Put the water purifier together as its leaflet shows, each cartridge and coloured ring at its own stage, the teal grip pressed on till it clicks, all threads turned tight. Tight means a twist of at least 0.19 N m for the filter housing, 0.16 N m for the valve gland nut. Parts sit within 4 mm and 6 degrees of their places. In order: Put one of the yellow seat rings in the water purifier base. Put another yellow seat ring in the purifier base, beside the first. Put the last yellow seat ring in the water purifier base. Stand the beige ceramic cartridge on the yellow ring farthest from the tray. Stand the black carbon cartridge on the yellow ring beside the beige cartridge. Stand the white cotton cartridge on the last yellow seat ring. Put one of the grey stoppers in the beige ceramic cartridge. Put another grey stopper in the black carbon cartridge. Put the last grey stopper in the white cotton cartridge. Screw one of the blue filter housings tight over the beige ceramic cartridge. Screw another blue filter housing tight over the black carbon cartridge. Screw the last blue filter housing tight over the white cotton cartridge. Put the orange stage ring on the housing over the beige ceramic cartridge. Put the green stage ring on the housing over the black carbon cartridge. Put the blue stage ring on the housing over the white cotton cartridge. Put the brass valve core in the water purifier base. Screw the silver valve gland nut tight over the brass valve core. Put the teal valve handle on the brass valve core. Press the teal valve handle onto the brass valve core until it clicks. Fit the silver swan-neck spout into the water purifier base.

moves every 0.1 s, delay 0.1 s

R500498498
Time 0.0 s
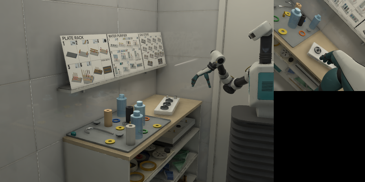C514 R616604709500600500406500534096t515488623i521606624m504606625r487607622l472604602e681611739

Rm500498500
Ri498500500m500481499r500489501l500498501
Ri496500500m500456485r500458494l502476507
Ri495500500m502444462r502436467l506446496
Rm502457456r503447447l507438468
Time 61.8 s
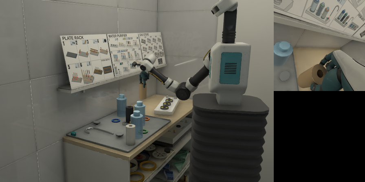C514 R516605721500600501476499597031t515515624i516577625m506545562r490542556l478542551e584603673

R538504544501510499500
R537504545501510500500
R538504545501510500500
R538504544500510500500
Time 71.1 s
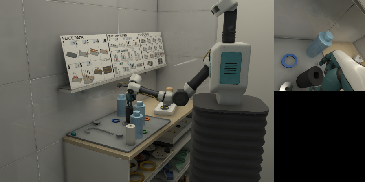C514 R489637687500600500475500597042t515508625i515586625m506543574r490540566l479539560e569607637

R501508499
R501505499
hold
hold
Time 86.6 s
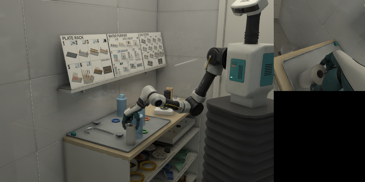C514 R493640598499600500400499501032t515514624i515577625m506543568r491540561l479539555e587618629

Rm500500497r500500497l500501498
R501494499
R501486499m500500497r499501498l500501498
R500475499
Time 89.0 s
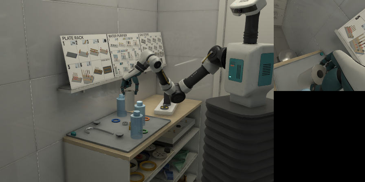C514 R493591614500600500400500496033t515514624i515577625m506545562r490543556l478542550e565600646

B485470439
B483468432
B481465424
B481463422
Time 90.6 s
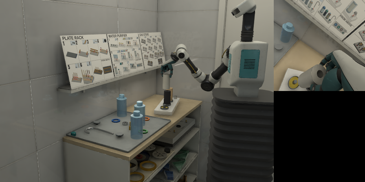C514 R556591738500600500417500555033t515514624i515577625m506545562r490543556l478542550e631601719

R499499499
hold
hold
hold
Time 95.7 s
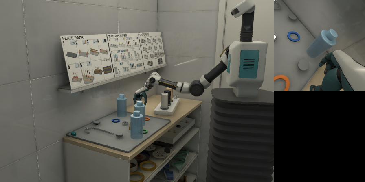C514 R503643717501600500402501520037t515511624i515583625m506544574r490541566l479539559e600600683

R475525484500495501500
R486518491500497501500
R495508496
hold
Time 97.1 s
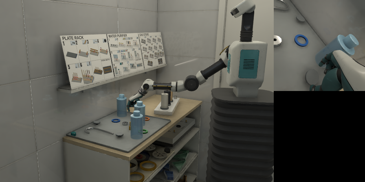C514 R496652713500600500401500515037t515511624i515583625m506544574r490541566l479539559e594593682

R501507499
R500516500
R501520500
R500514499501500501500
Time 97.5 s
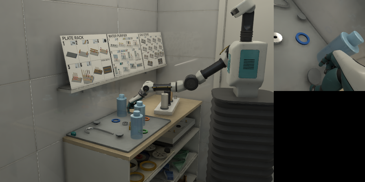C514 R496657713500600500401501515037t515511624i515583625m506544574r490541566l479539559e592591682

R501507499
hold
hold
Rt500506500i500494500
Rt500512500i500488500
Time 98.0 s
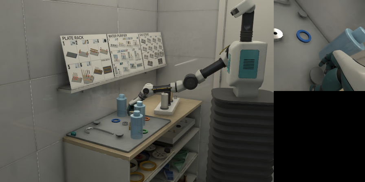C514 R496659713500600500401500514037t515511624i515582625m506544574r490541566l479539559e592591682

Rt500512500i500488500
Rt500500499i500499500
Rt500503499i501496499m500500499r500500499l500500499
Rt501508498i502491498m500500497r500500497l500500497
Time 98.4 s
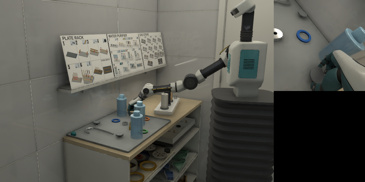C514 R496659713500600500401500514029t515517624i515577626m506544574r490541566l479539559e592591682

Rt501511499i502489498l501500497
Ri501490499m500500497r500500497
Rt501512498i501489498m500500497r500500497l501501498
Rm500500497l500500498
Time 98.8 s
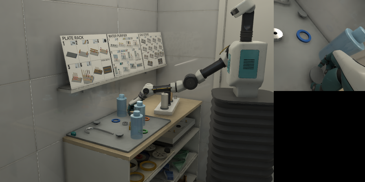C514 R496659713500600500401500514027t515518624i516575625m506544570r490540563l479539556e592591682

Rm500500497r500500497l500500498
Rm500500497r500500497l500500498
hold
Rm500500497r500501497l500501498
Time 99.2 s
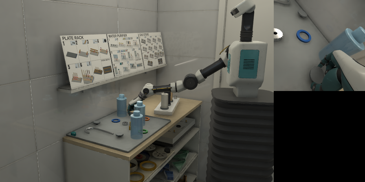C514 R496659713500600500401500514027t515518624i516575625m506544566r490540559l479540554e592591682

R501497498
hold
Rm500501498r499501498l500501499
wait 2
R502488500
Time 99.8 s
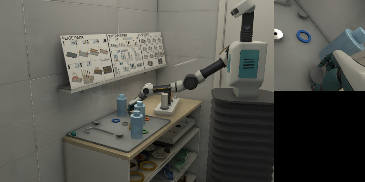C514 R496659713500600500401500514027t515518624i516575625m506545563r490542556l478541551e592591682

R505478502500499500500
R515472513500497500500
R526472525500495500500
R535473535500493500500
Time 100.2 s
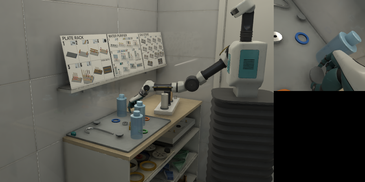C514 R499652716500600500401500512027t515518624i516575625m506545563r490542556l478541551e598598685

R538474539500492500500
R541475541500491500500
R540475541500491500500
R540475540499491499500t502512499i500489499r500501500
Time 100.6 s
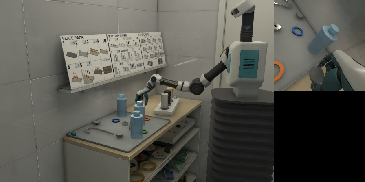C514 R514642732499600501400499501027t515518624i516575625m506545563r490542556l478541551e611603699

R539475541499491499500
R539475543500490500500
R537474543500490500500
R535473544500489500500
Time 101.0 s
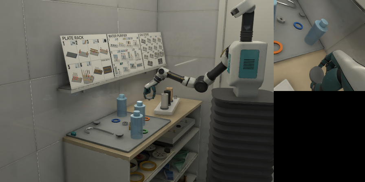C514 R529633749499600501401499488027t516518625i514576626m506545563r490543556l478541551e622599717

R534472544500488500500
R535473543499489500500
R538474541499490500500
R542476539500492500500
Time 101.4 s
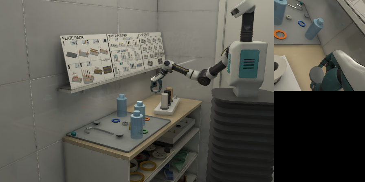C514 R542623767499600500404499473027t516518625i514576626m506545563r490543556l478541551e631587732

R545479536500494500500
R548482533500495500500t500511498i502488498
R547485531500496500500
R540491526
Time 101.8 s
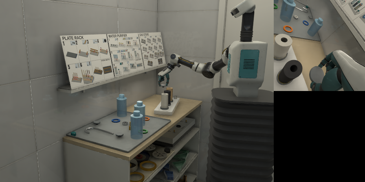C514 R560616782499600501406499465027t516518625i515575626m506545563r490543556l478541551e644576742

R529498518500499500500
R516500509
R506499502
hold
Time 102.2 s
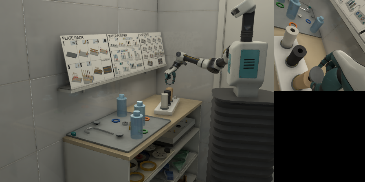C514 R570615789499600500407499463027t516518624i515575626m506545563r490543556l478541551e649572744

hold
hold
R501499498
hold
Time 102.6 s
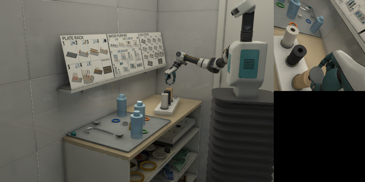C514 R570615789499600501407499463027t516518624i515575626m506545563r490543556l478541551e649572744

hold
hold
R500504498501499500500
R500510499
R500514499501500500500
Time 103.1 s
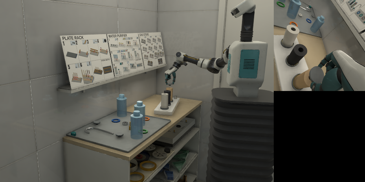C514 R570618789499600501407499462027t516518624i515575626m506545563r490543556l478541551e648574744

R500513499
R501512498
R501509498
R501505498
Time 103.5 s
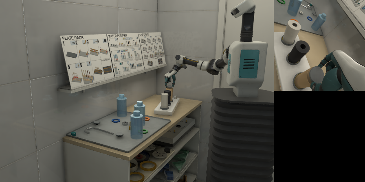C514 R570623789499600502407500463027t516518624i515575626m506545563r490543556l478541551e647576742

hold
hold
hold
hold
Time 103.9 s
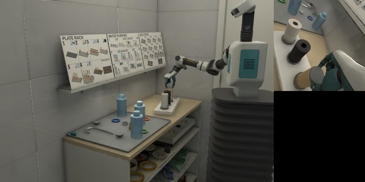C514 R570624789499600502407500463027t516518624i515575626m506545563r490543556l478541551e647576742

hold
R501497498
hold
hold
hold
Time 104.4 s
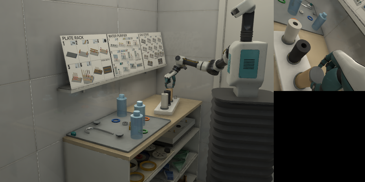C514 R570624789499600502407500463027t516518624i515575626m506545563r490543556l478541551e647576742

Rt500506499i500494499
Rt501500500i500499500
Rt500498500i500502500
Rt500496500i500504500
Rt499494500i500507500m500499503r500499502l500499502
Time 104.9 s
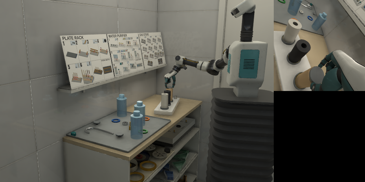C514 R570624789499600502407500463030t516516624i515577626m506545563r490543556l478541551e647576742

Rm500499506r500499504l500499504
Rt499497500i500503500l500499503
Rm500500506r500499506l501498503
R499491497m500500506l501498503
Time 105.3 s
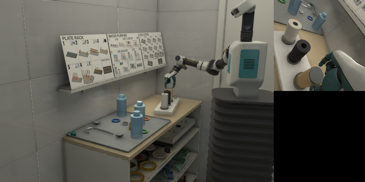C514 R570624789499600502407500463038t515511624i515583626m506544568r490542560l478540555e647576742

R497480493500499500500t500501500r500499505l501499503
R490476482500496500500m500500503r500500502
R479483465500493499500r500500502l500500502
R471493452500491499500
